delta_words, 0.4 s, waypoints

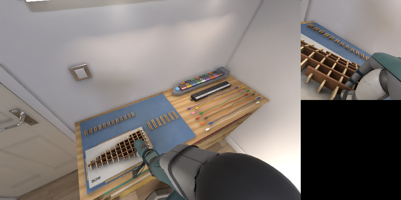R -77 682 218, -27 96 7, -35 -17 92, 0, tips 15 38 123, 17 56 125, 7 44 65. Base. Head 52 49. Camera 1562, 0 75 66, 100 0 0

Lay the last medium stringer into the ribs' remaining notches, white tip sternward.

R up 47 tipright 1 open 2t499496501i499504500m500498503 B500500500
